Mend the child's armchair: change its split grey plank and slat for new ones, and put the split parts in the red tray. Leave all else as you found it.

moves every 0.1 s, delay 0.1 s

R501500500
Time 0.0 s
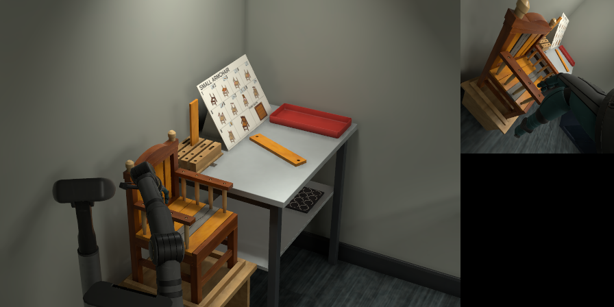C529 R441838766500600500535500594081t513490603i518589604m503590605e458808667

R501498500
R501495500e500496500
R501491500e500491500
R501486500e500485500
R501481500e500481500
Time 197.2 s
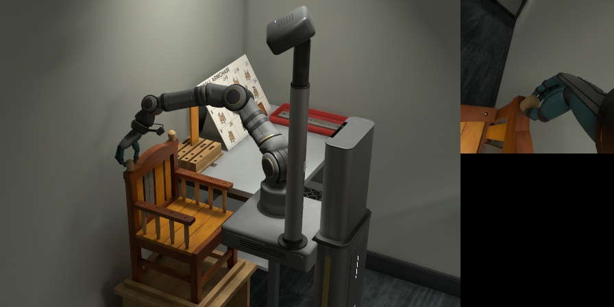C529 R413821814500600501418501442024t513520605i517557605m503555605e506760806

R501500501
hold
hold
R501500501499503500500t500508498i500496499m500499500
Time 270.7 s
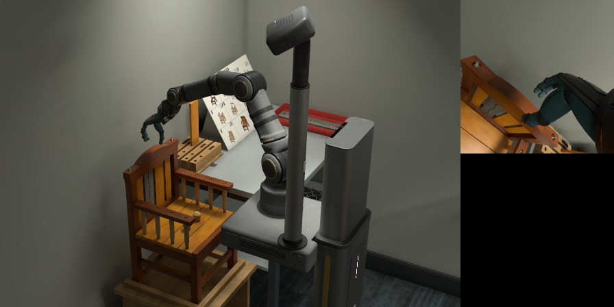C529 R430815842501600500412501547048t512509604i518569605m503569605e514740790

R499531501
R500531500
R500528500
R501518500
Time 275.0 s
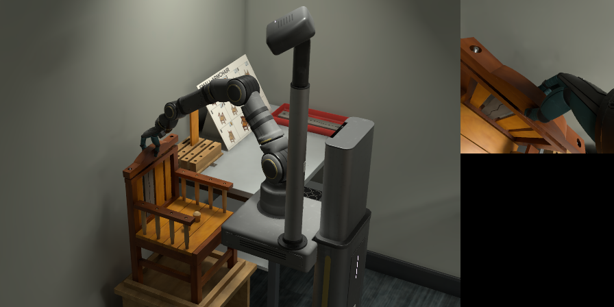C529 R429827843500600499413500548025t513520604i517557605m503557605e510744793

R500496500
R500496499
hold
R499497500
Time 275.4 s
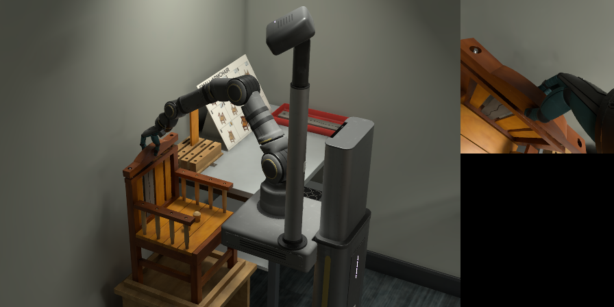C529 R429826842500600499413500549025t513520604i517557605m503557605e511744793

Rt501520494i500488497
hold
hold
R501498500499500501500
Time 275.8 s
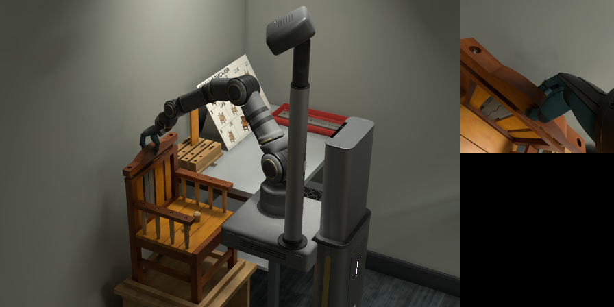C529 R428826842500600499413500549025t512520604i518557605m503557605e511744793

R501497500498500501500
R501497501498500501500
R501497502
R501497501
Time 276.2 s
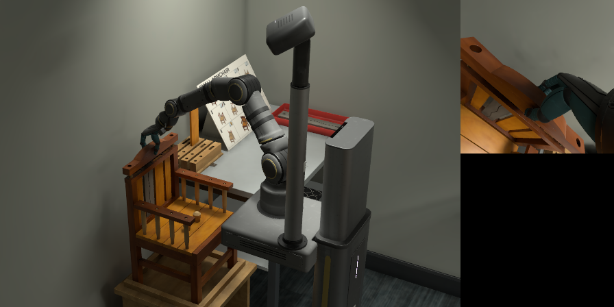C529 R429825843499600497413500549025t512520604i518557605m503557605e511744793

R502497501
R501496499
R500496499
R499496499501500500500
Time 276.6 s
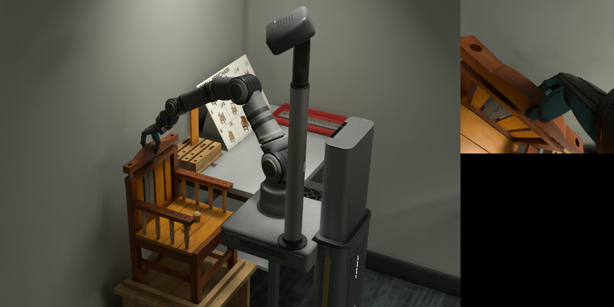C529 R429824843499600497413500549025t512520604i518557605m503557605e512744793

R499496500
R499496500
R500496501
hold
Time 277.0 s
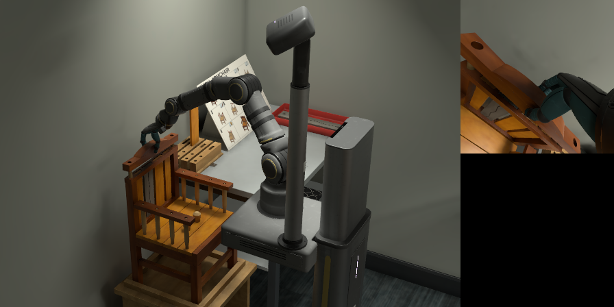C529 R429823843499600498413500549025t512520604i518557605m503557605e512743793

hold
hold
R500500500503500498500
R500500500506500496500
hold
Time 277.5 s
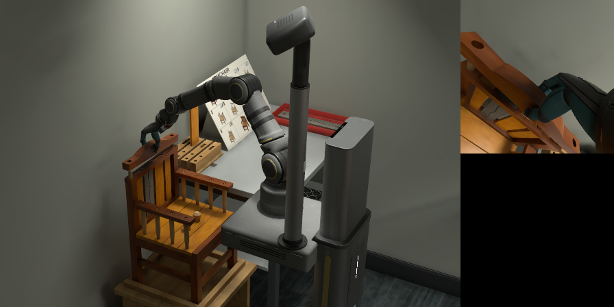C529 R429823843499600499413500549025t512520604i518557605m503557605e512743793

R500498499
R500497499500500500500
R501496500
R501496501
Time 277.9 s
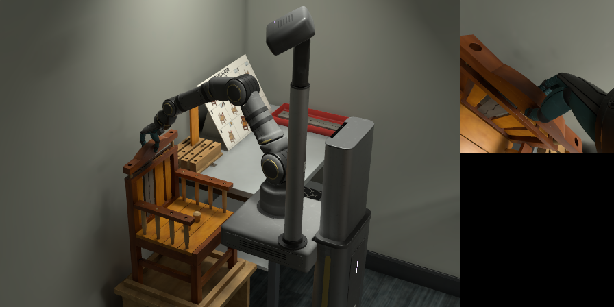C529 R429823843502600503413500549025t512520604i518557605m503557605e510743790

R502496502499500501500
hold
hold
hold
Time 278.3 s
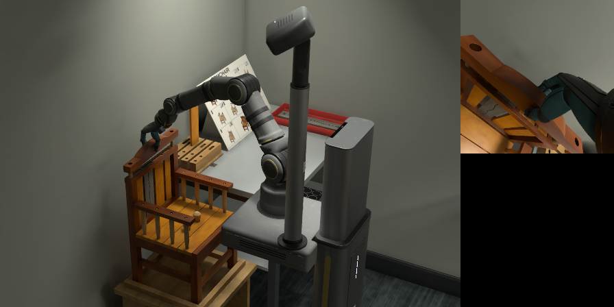C529 R429822843501600502413500549025t512520604i518557605m503557605e511742791

R500489500
R502479501
R511473509500502500500
R524477518500503500500
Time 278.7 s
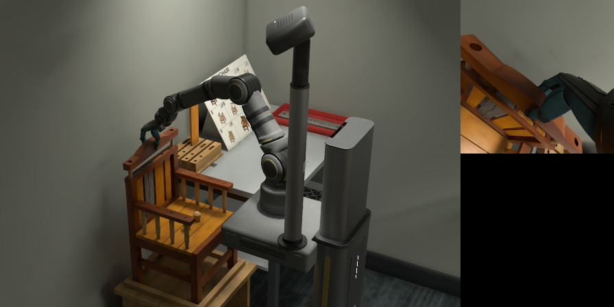C529 R429819843501600502413500549025t512520604i518557605m503557605e512742790

R538486529500504500500
R547495535500504500500
R551503539499505500500
R552508540499505500500
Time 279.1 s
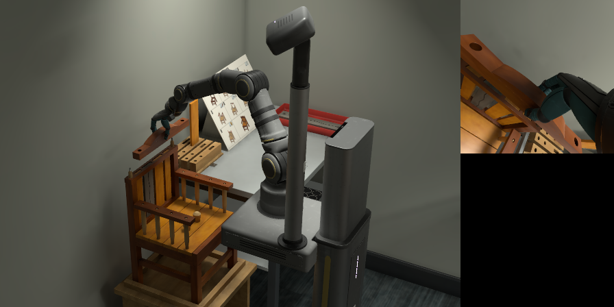C529 R440814851501600502415500552025t512520604i518557605m503557605e518739791

R551512539500505500500
R551514538500505500500
R550516538500506500500
R550518538500506500500
